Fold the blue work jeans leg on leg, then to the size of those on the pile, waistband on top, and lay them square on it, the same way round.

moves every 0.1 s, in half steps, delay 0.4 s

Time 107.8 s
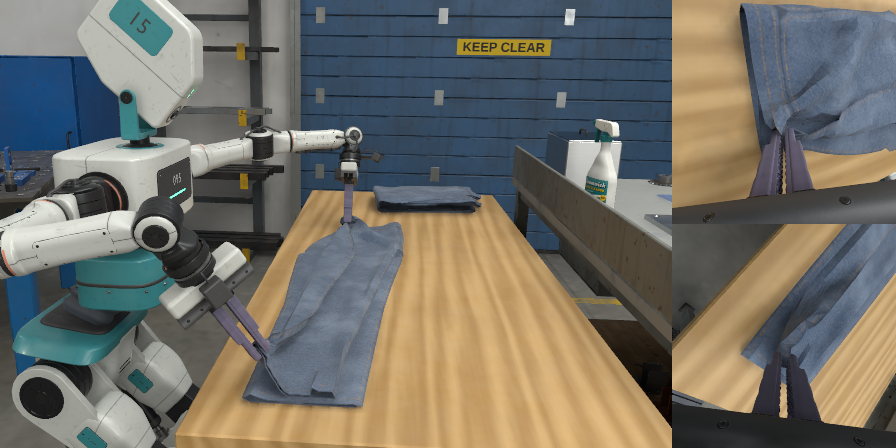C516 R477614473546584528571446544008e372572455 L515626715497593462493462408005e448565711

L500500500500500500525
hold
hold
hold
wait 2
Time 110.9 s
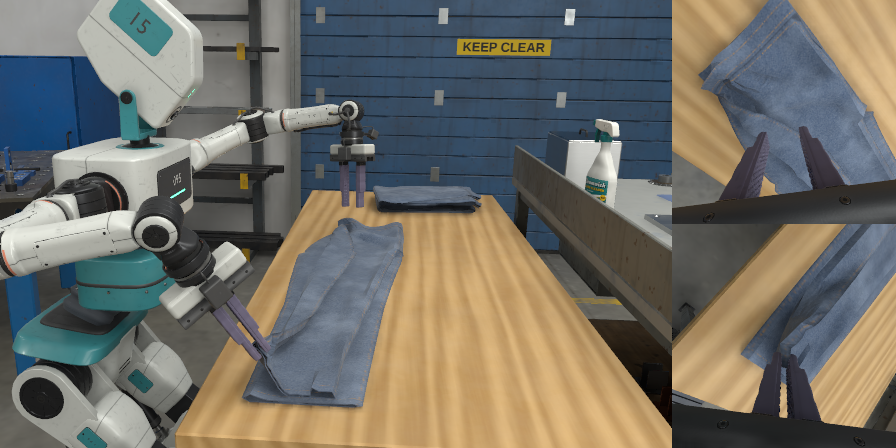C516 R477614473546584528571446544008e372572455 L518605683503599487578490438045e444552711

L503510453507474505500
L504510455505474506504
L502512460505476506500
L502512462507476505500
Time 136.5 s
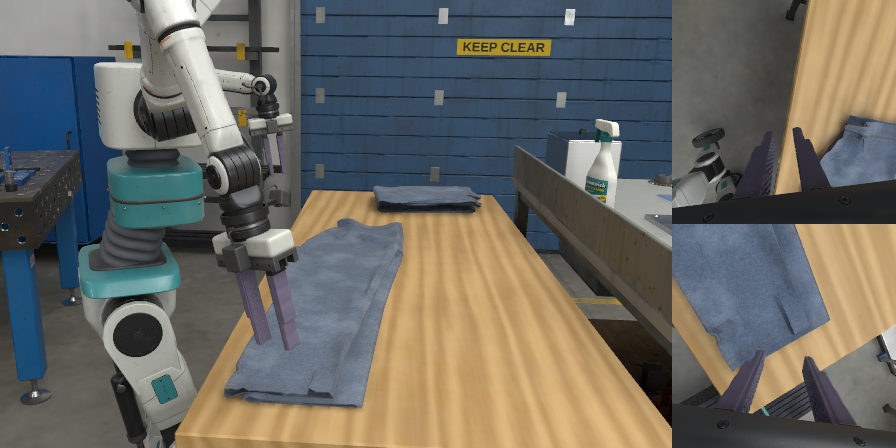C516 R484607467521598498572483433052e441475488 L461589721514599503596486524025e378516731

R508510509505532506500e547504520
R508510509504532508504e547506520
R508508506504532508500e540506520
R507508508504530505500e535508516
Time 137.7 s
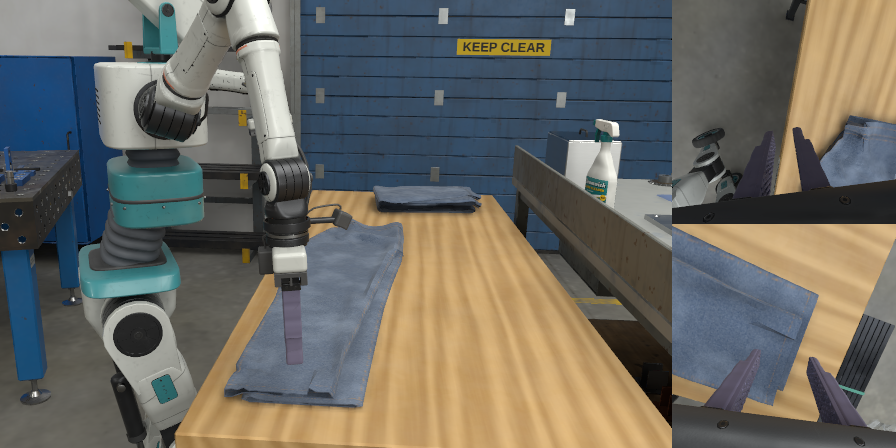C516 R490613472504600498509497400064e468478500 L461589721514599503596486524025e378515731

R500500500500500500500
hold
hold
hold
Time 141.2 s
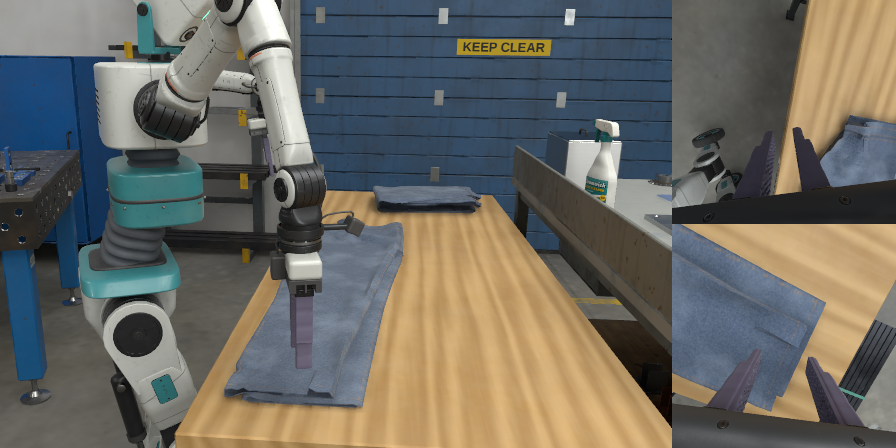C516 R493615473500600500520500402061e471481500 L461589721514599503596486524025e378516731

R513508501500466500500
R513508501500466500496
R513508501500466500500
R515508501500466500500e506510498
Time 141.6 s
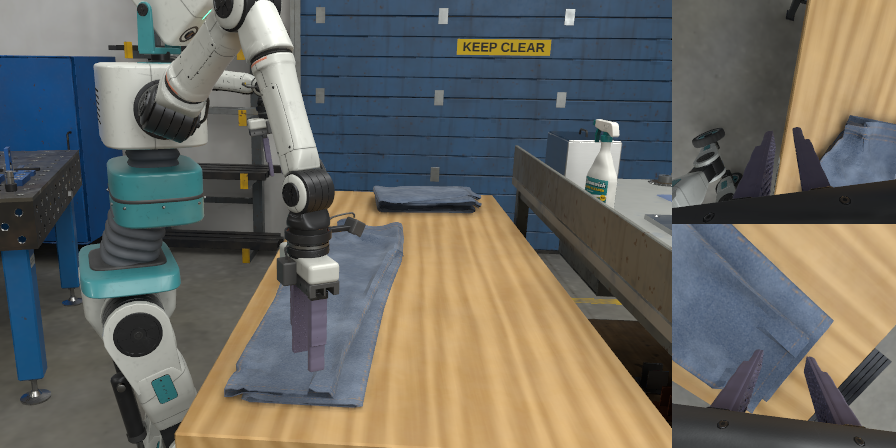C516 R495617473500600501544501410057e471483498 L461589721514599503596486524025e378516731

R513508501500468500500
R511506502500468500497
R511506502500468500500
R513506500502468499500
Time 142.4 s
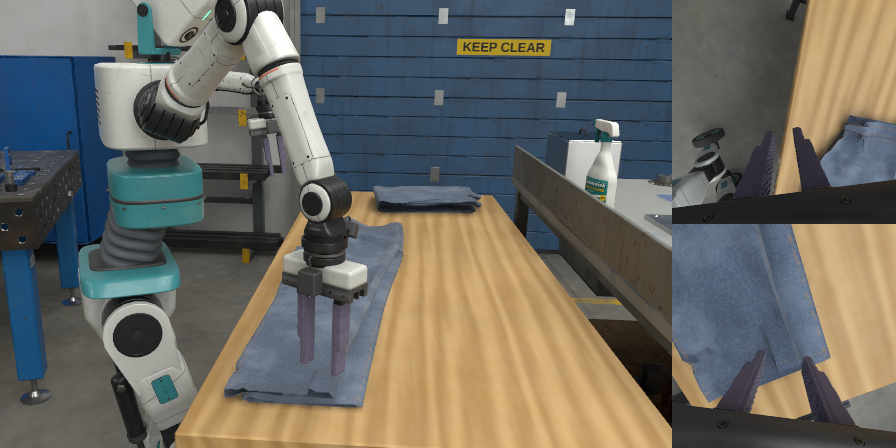C516 R501620473499600500582501443050e472487495 L461589721514599503596486524025e378516731

R504512500500486500497
R500520500500496500497
R500526500500500500497
R500528500500500500497
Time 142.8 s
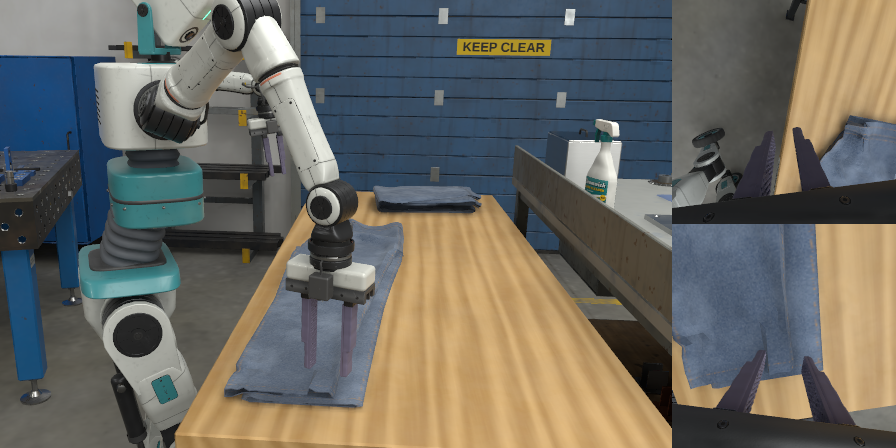C516 R503621474498600501593502463050e471489493 L461589721514599503596486524025e378516731

R500526500
R500522500
R500512500
hold
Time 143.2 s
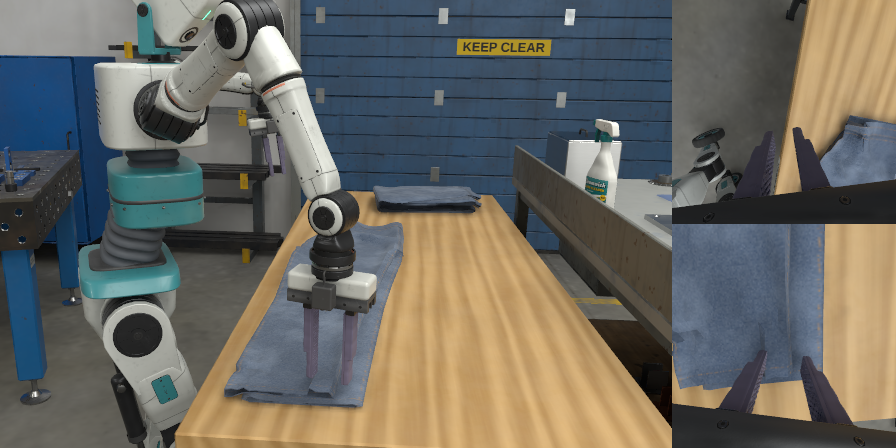C516 R503626474498600501594502467047e472492491 L461589721514599503596486524025e378516731

hold
hold
R500500500500500500496
hold
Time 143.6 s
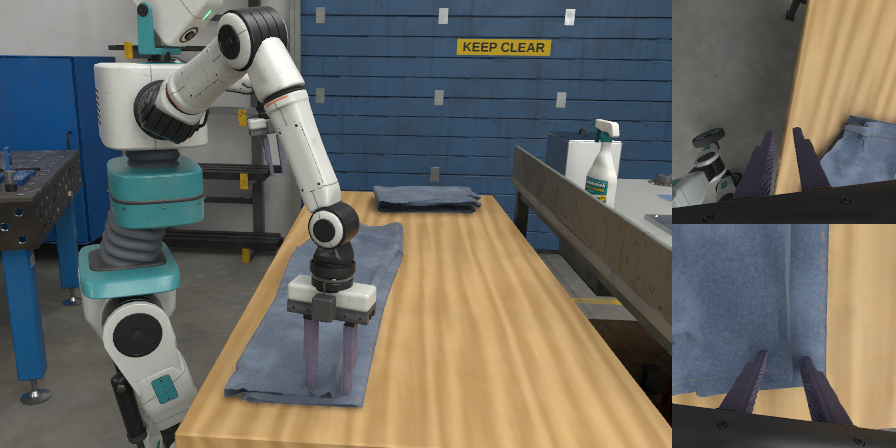C516 R503630474498600501594502467047e474496490 L461589721514599503596486524025e378516731

R498500501
R498500501500500500497
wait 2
R500500500500500500496
hold
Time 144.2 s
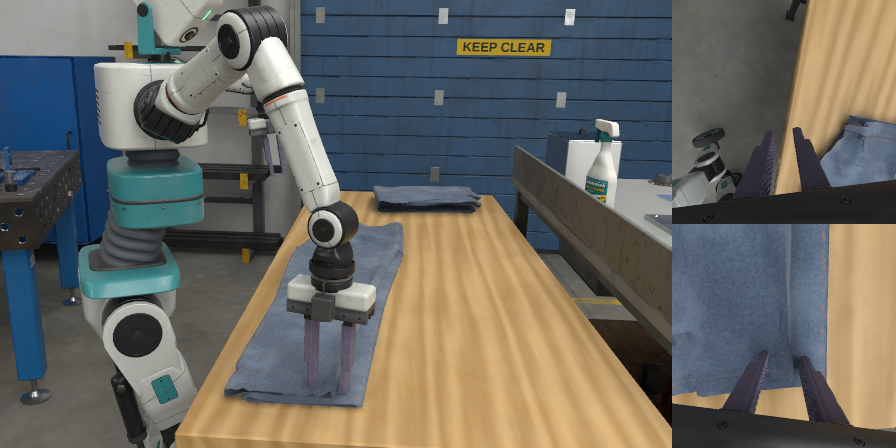C516 R503630474498600501594502467040e474496490 L461589721514599503596486524025e378516731

hold
hold
R498500501500500500496
hold
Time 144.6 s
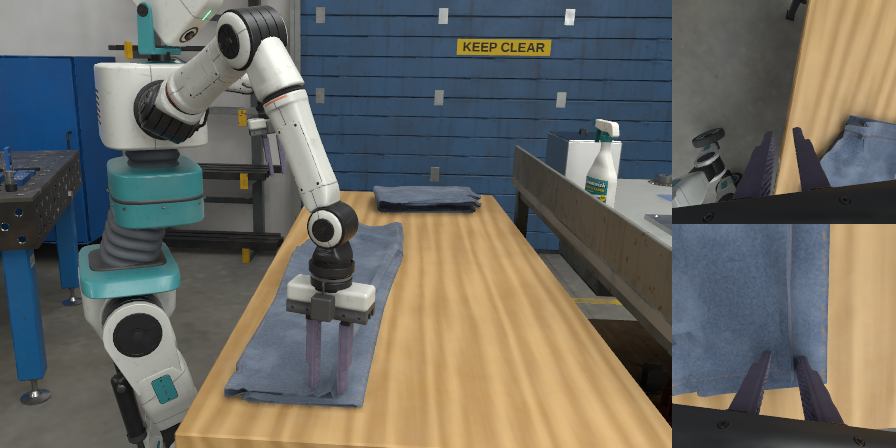C516 R503630474498600501594502467036e474496490 L461589721514599503596486524025e378516731

R498500501500500500496
hold
R500500500500500500496
hold
R500500500500500500497
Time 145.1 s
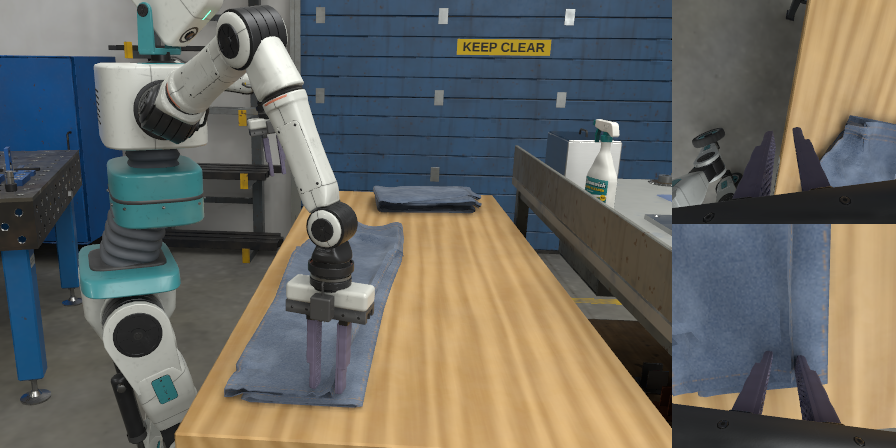C516 R503630474498600501594502467028e474495490 L461589721514599503596486524025e378516731

hold
hold
hold
R498502501500500500496
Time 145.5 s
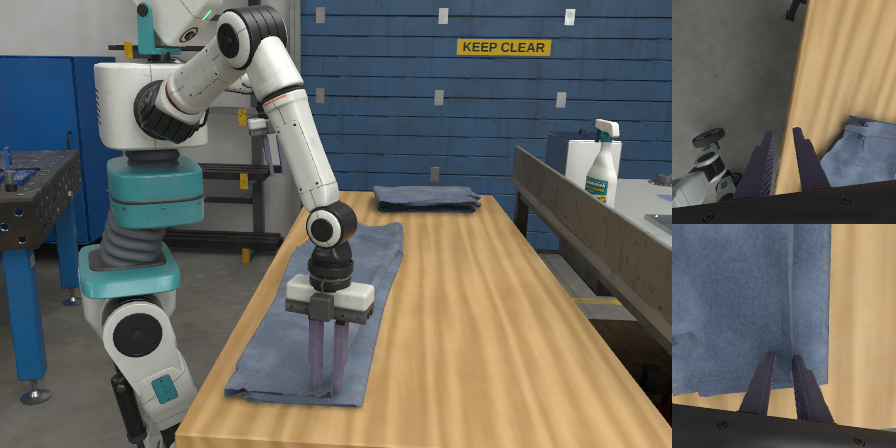C516 R503630474498600501594502467021e474495490 L461589721514599503596486524025e378516731

hold
R498500501500500500497
hold
hold
hold
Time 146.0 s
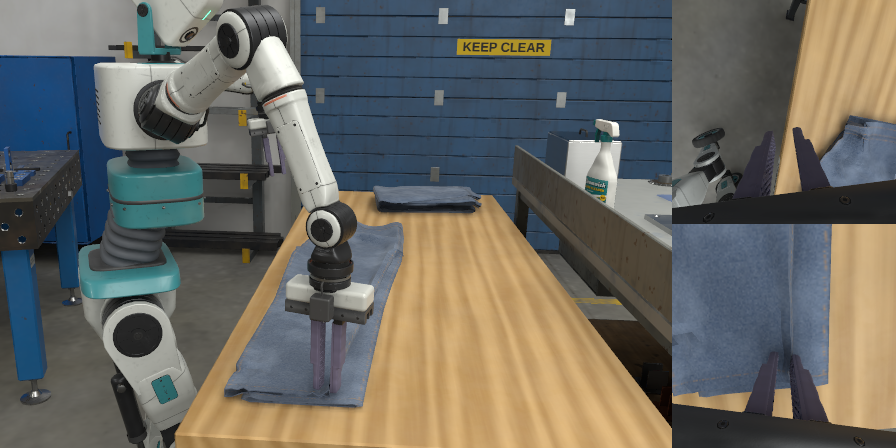C516 R503630474498600501594502467017e474495490 L461589721514599503596486524025e378516731

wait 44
R500500500500500500496
hold
R498500501
hold
R500500500500500500497
hold
hold
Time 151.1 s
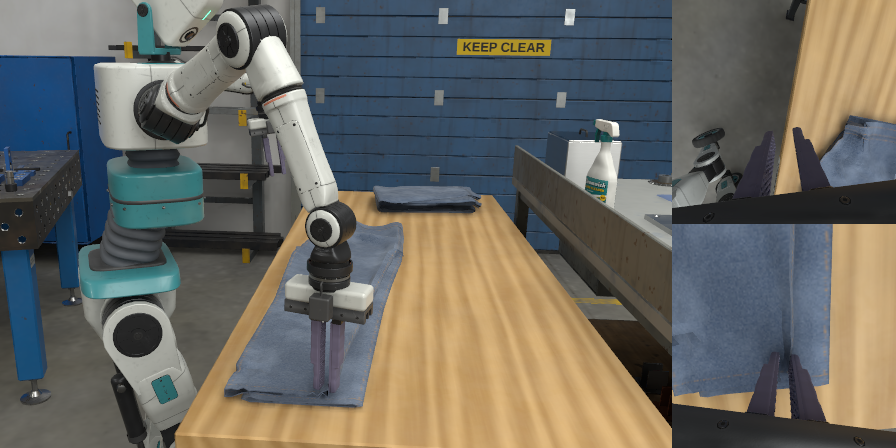C516 R502630474498600501594502467014e473495490 L461589721514599503596486524025e378516731

hold
R500502500500500500497
hold
R500502500
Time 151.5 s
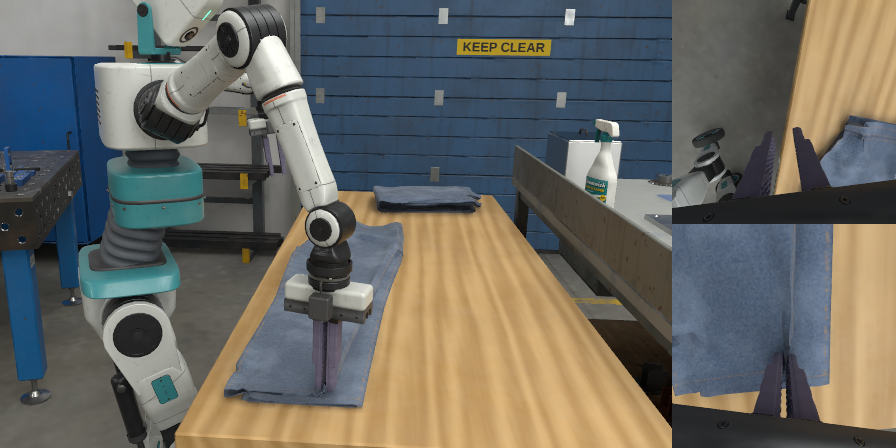C516 R502630474498600501594502467007e473495490 L461589721514599503596486524025e378516731

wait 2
R500502500499500498506
hold
R502504499500500500500
hold
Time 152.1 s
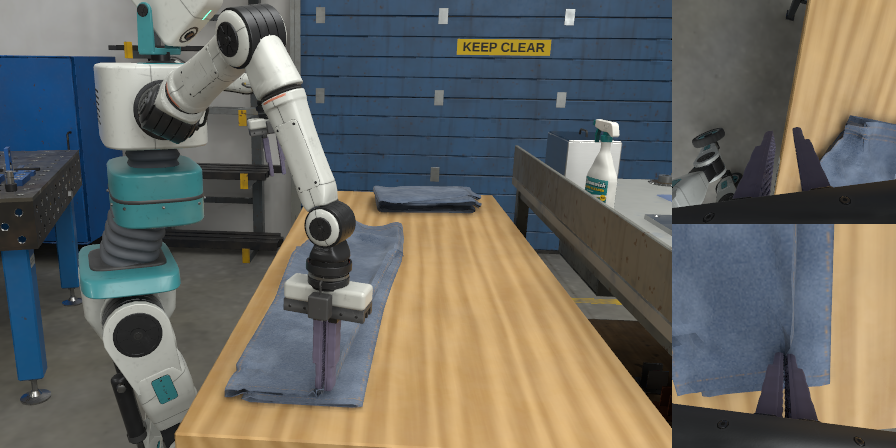C516 R502629474498600501594502467004e473495490 L461589721514599503596486524025e378516731

hold
hold
hold
hold
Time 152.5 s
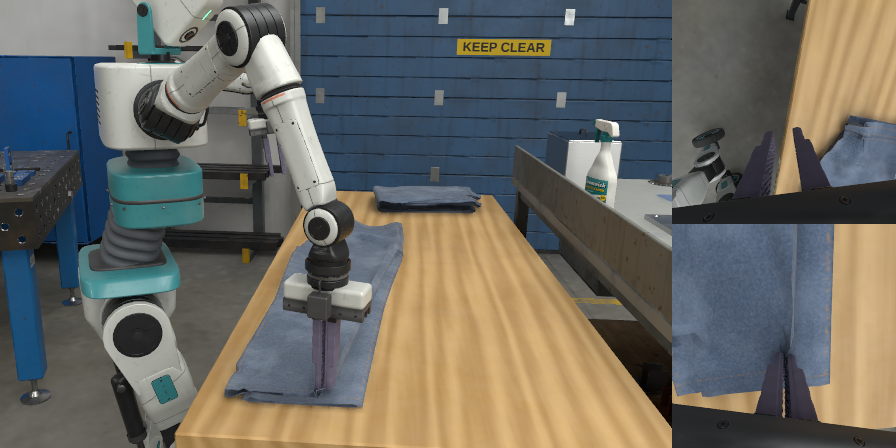C516 R502629474498600501594502467004e473495490 L461589721514599503596486524025e378516731

hold
R501496497
R503490497501498502500
R508486497501496502500
R512484498501494502500
R516484496501494504500e507496508
R519488495501494504500
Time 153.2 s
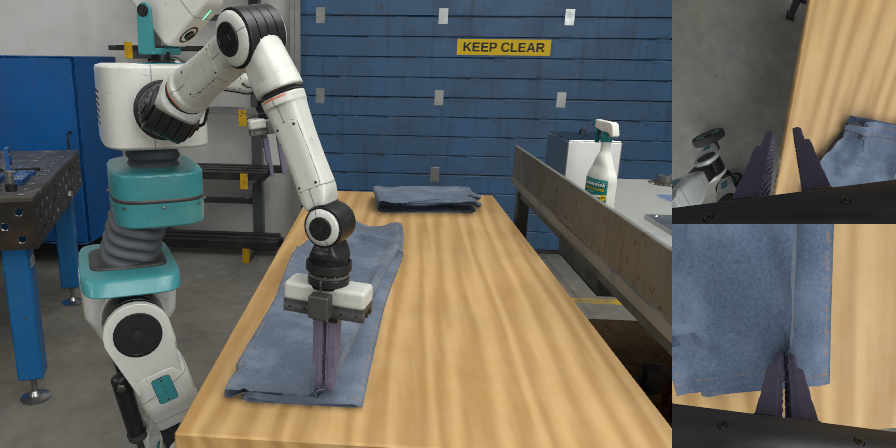C516 R502629474498600501594502467004e473495490 L461589721514599503596486524025e378516731

R521496494500494504500
R524500495500494504500
R526502495501494502500
R528502494501494502500
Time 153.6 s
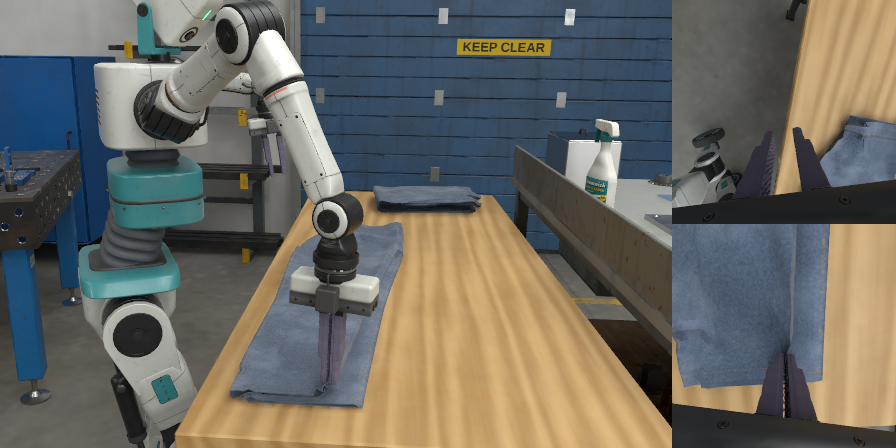C516 R504626474496600502595504470004e473494491 L461589721514599503596486524025e378516731

R528502496501496502500
R526502497500496500500
R520502497500496500500
R516502496
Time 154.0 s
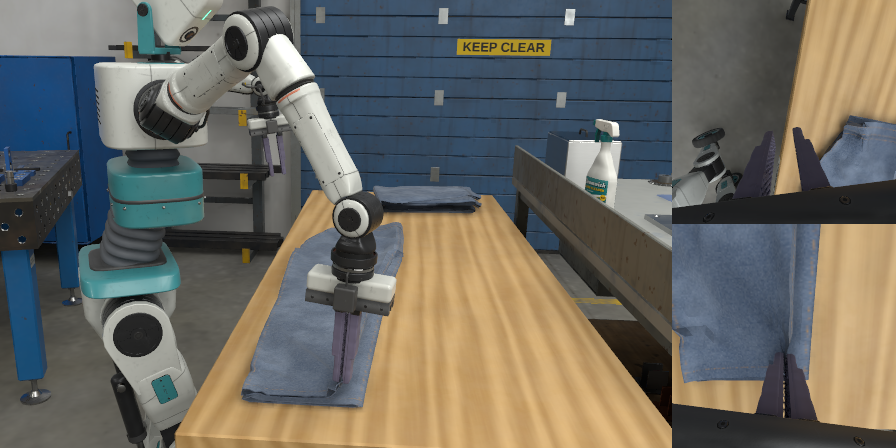C516 R509625473493600502597507475004e476496491 L461589721514599503596486524025e378516731

R509502497
hold
R502500499
hold
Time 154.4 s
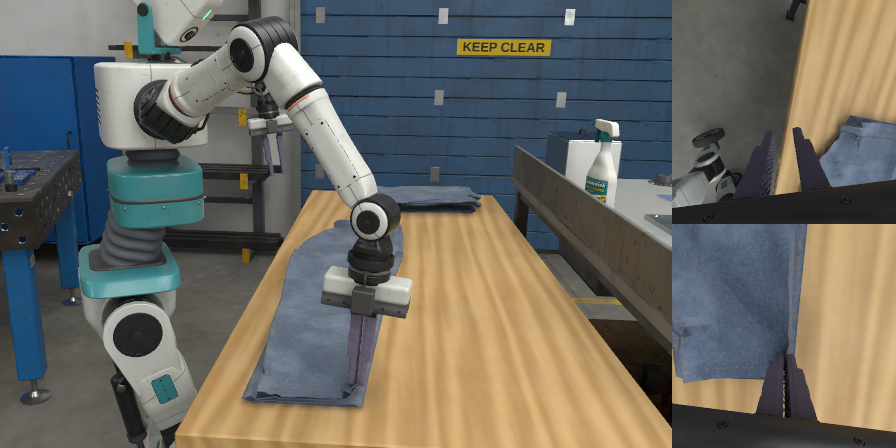C516 R515626472492600502597509478004e478500491 L461589721514599503596486524025e378516731

R500500500500500500522
R500500500
hold
hold
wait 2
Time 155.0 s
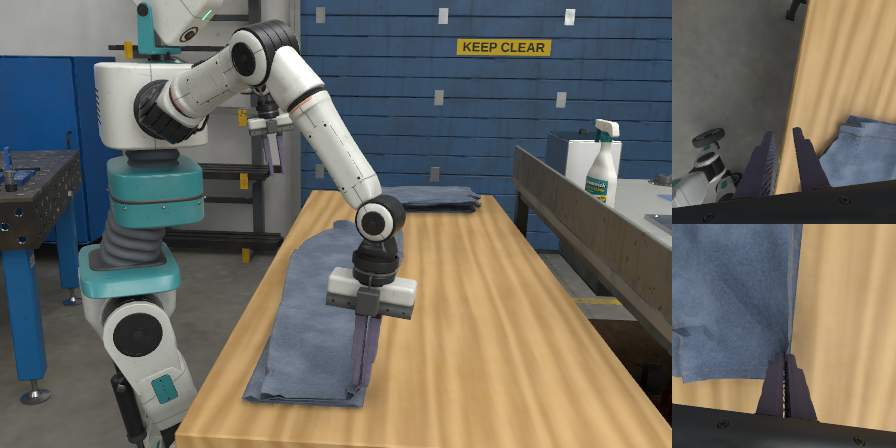C516 R516626472492600502597509478004e478501491 L461589721514599503596486524025e378516731

hold
hold
hold
hold
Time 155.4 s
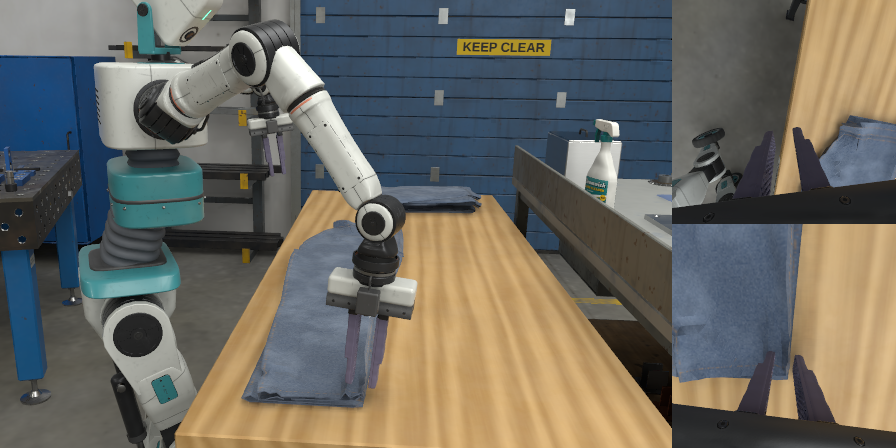C516 R516626472492600502597509478026e478501491 L461589721514599503596486524025e378516731

hold
R500494500498508501500
R500486500498518501504
R500480500499524498500
R498478501499524498507
R496476501499524498500
R498476501498526501510
R496476501498528501500
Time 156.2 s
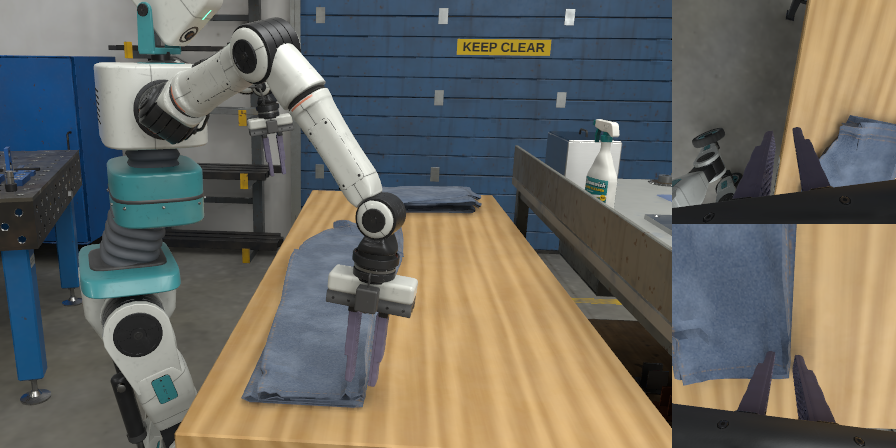C516 R516624472492600502596509472026e478500492 L461589721514599503596486524025e378516731

R494478500499528498504
R494480500499528498500
R494484500498528501504e504484516
R494490500498528501500e506488515
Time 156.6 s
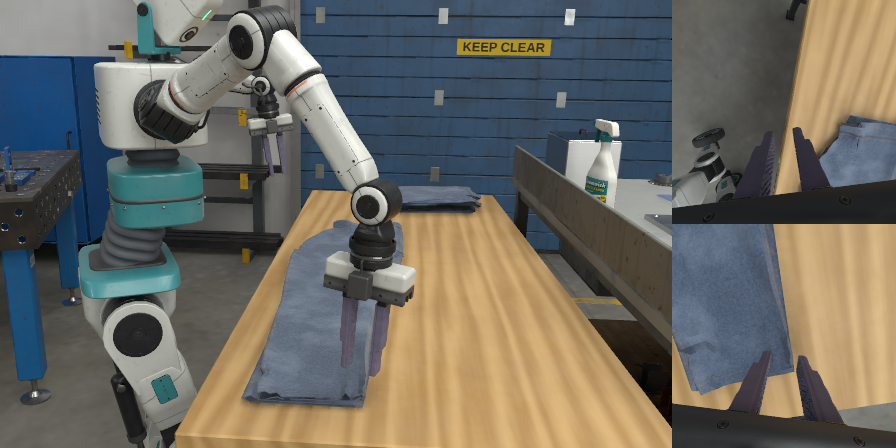C516 R516619472493600503589507454036e477495494 L461589721514599503596486524025e378516731

R489498500497528499504e502490510
R487500500499530498500e498490507
R485498499499530498504
R483498500497528499500
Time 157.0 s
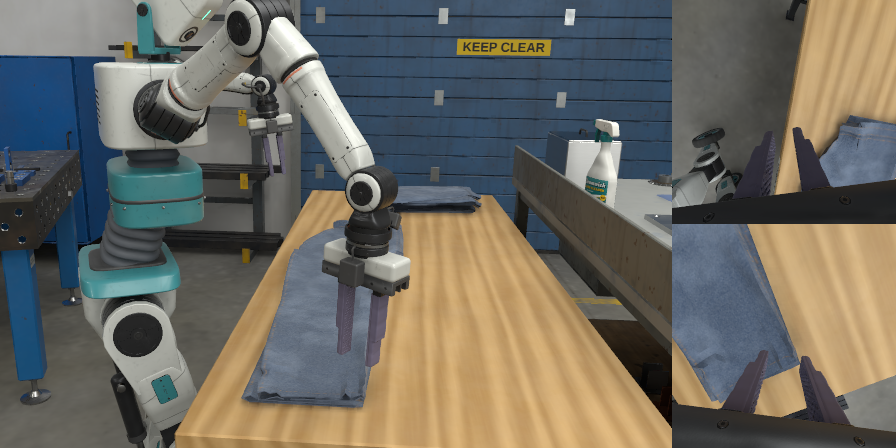C516 R514615472495600503577506436044e476491496 L461589721514599503596486524025e378516731

R478500499497528499504
R476500498499530498500
R476498498500530500504
R474498499498528501500
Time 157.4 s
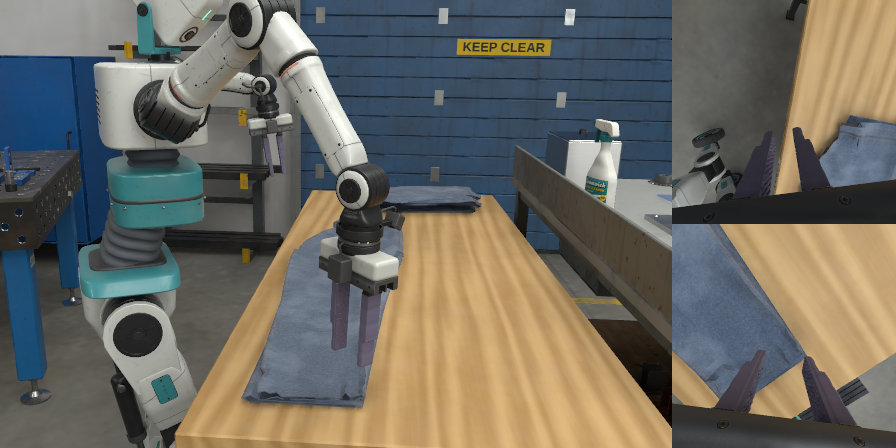C516 R512614472496600503561504421052e476488498 L461589721514599503596486524025e378516731

R472500500497528499503
R472500500499528498500
R472500500500528500503
R471500498498526501500
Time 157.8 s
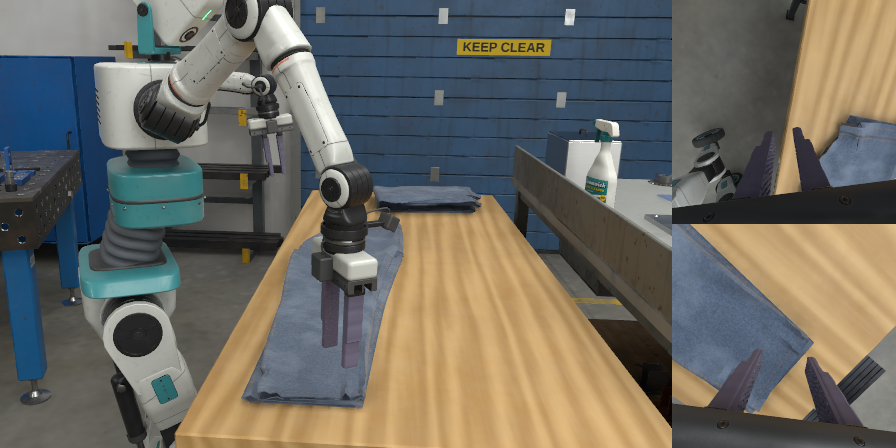C516 R507614472498600502541503409060e475486499 L461589721514599503596486524025e378516731

R473500497497526499503
R476500498499524498500
R476500498500524500500
R478500499498524501500
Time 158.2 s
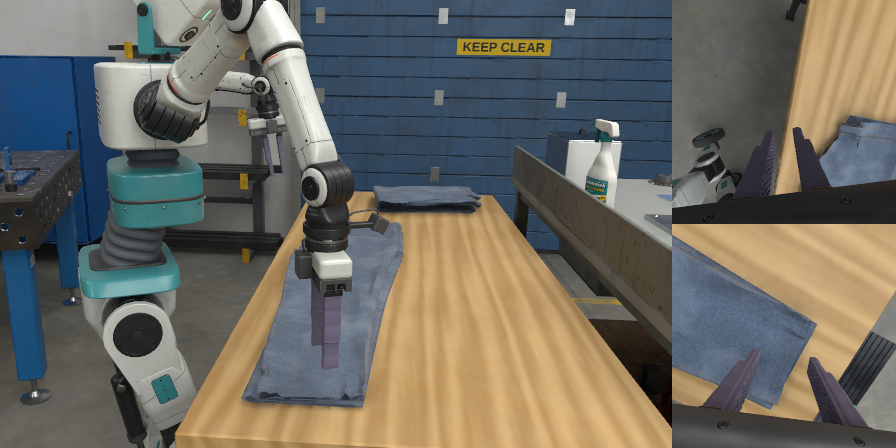C516 R501614472499600502521502402066e474483500 L461589721514599503596486524025e378516731

R483500500498520501500
R491500499499512498500
R496500500500504500500
hold
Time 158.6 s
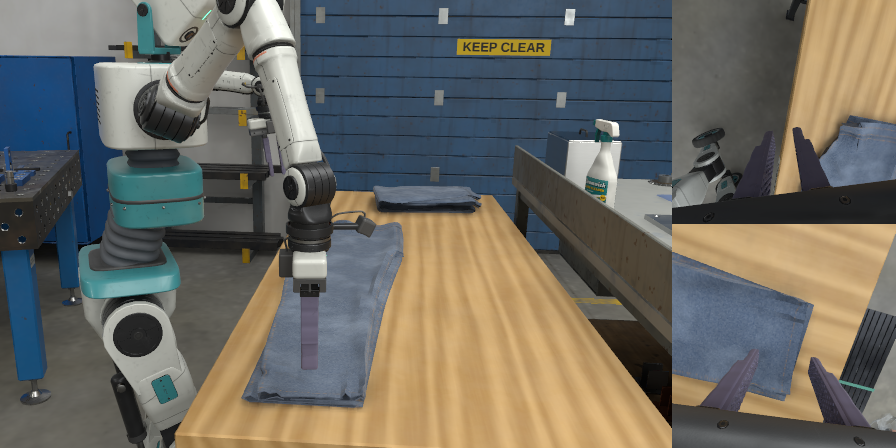C516 R495614471500600501502501400069e472481500 L461589721514599503596486524025e378516731

hold
R502508499
R502516499502500499500
R502522499
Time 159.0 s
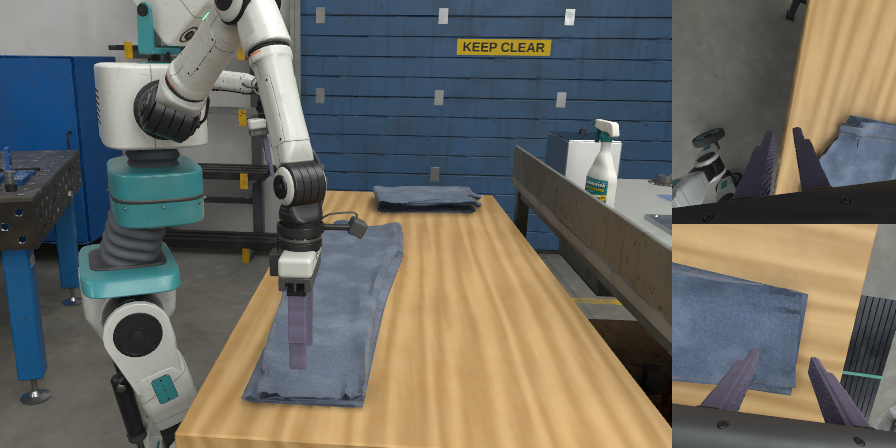C516 R493614471500600500492500400069e471481500 L461589721514599503596486524025e378516731

R503524497504500499500e508520486
R503528497e509526484
R502530499504500500497
R504530499504500499497
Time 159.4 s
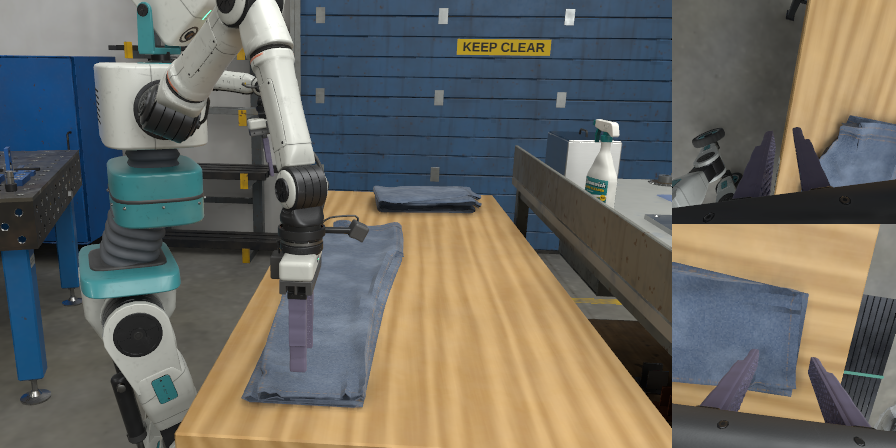C516 R493616471500600501492501400069e472482499 L461589721514599503596486524025e378516731

R501530497504500499500
R501530497
R503528497502500499500
R503522497502500499500
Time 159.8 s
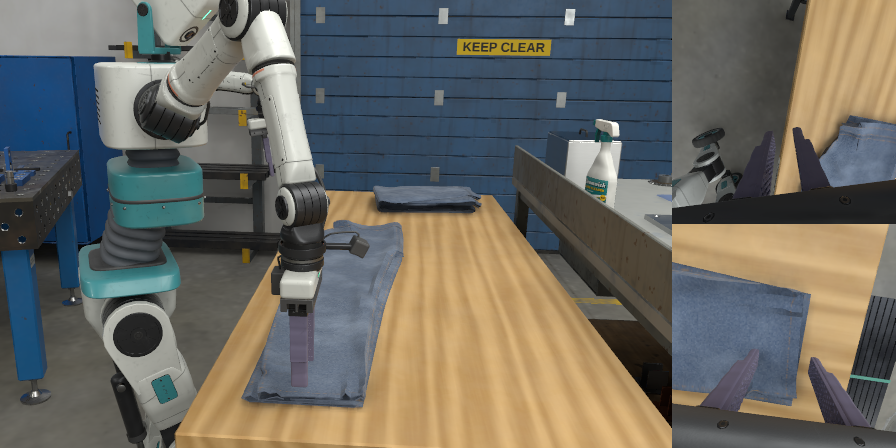C516 R493622471500600503492503400069e473487496 L461589721514599503596486524025e378516731

R502518499
hold
R500502500
R500500500
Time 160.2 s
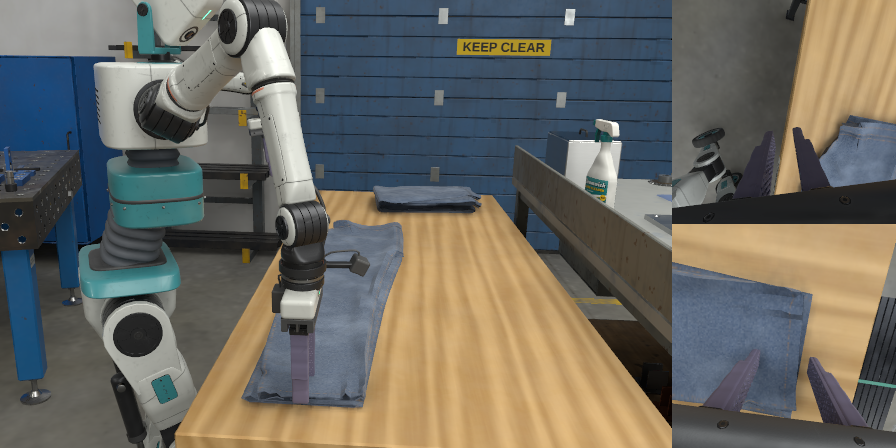C516 R494628470501600505492506400066e474493492 L461589721514599503596486524025e378516731

hold
hold
hold
hold
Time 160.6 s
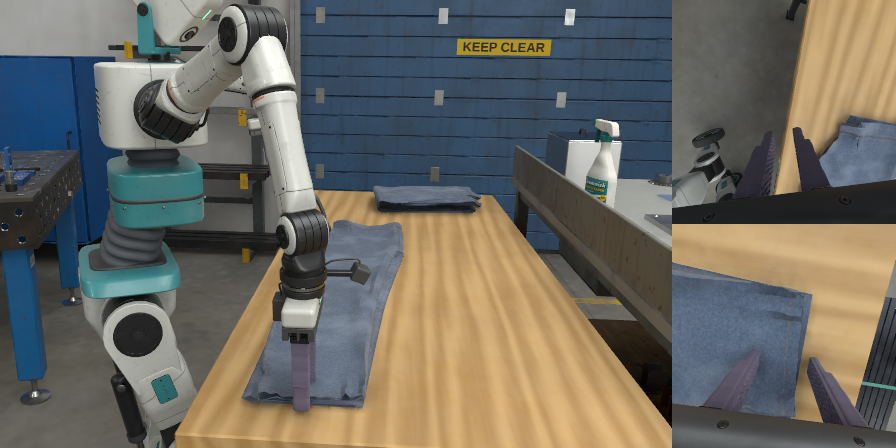C516 R494630470501600506492506400066e474495490 L461589721514599503596486524025e378516731

R500502500
hold
hold
hold
R500502500
R500504500
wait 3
R500504500
hold
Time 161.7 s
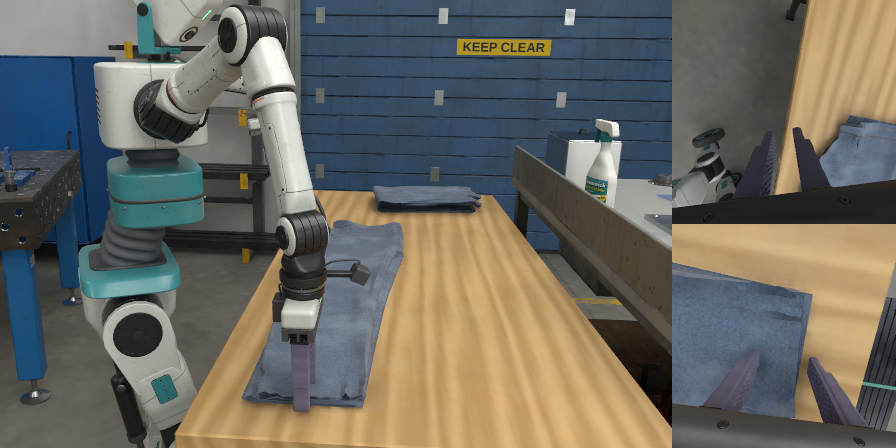C516 R494631470501600506492506401066e474495490 L461589721514599503596486524025e378516731

hold
R501504502503500501494
R502504506503500501489
R501504508
R502504510502500499483
R501504508
R499504503502500499494
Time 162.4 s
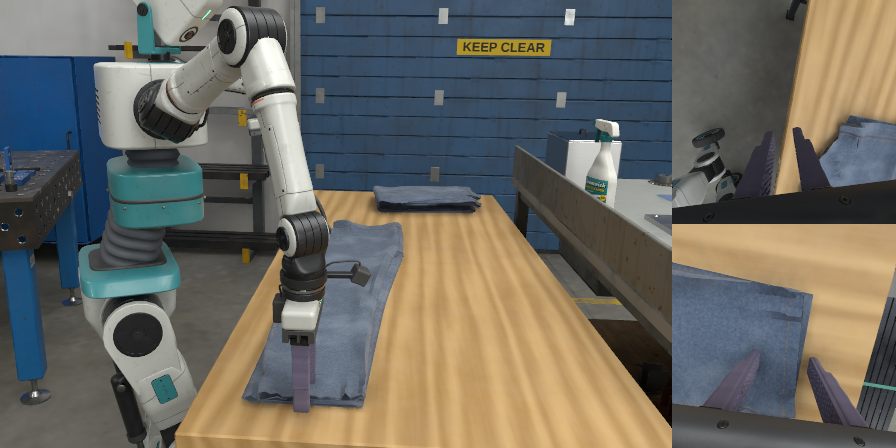C516 R494631470500600507492507401066e474496490 L461589721514599503596486524025e378516731

R500504504
R500504504502500499494
R500504506
R500504504503500501495
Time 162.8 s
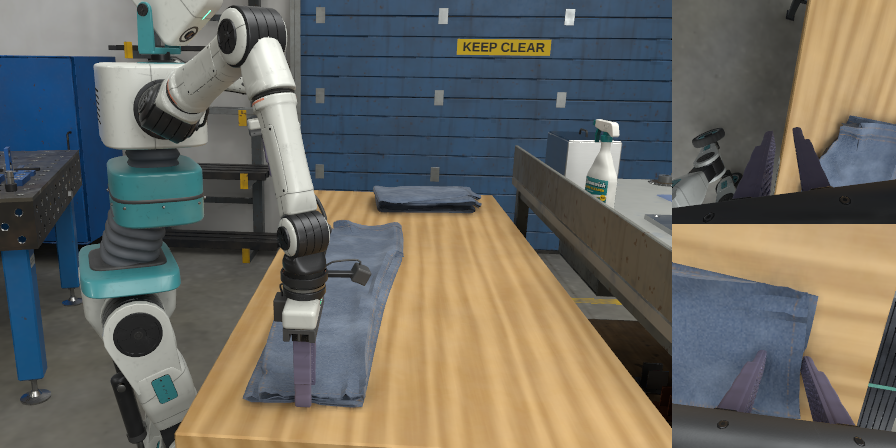C516 R494631472501600509492509401044e474496490 L461589721514599503596486524025e378516731

R500504506503500501500
R500504506502500499494
R500504506504500499500
R500506506504500500494
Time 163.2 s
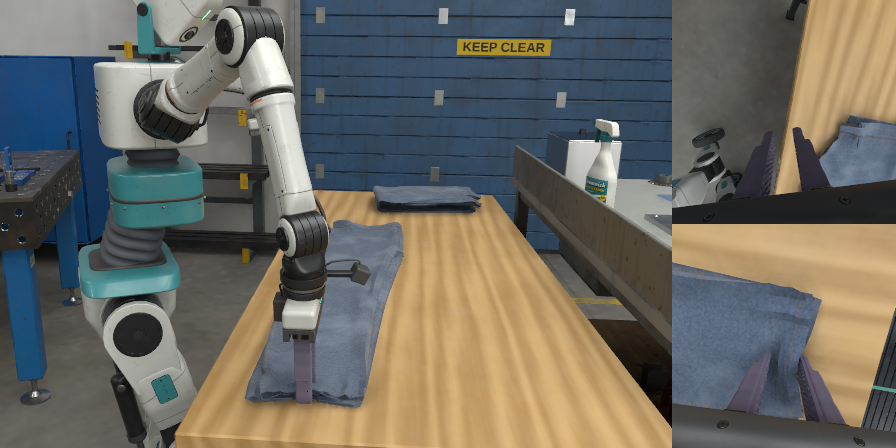C516 R494631473501599510492510401033e473496489 L461589721514599503596486524025e378516731

R498504507506500500500
R499506509506500500500
hold
hold
